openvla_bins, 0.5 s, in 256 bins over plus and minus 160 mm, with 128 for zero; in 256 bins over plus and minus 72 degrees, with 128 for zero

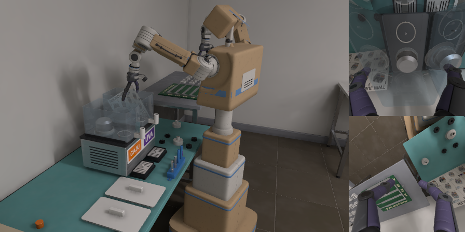R 203 -382 2039, -9 90 43, -79 20 -58, 52, tips 0 -35 146, 0 34 146. L -255 -118 1639, -19 89 41, -33 33 -88, 126, tips 0 87 138, 0 -86 138. Base. Camera 868, 3 -93 -37

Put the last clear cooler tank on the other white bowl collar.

128 128 128 128 128 128 105 128 128 128 128 128 128 128 135 130 128 128 128 255 128 128 128 128 128 128 128 128 128
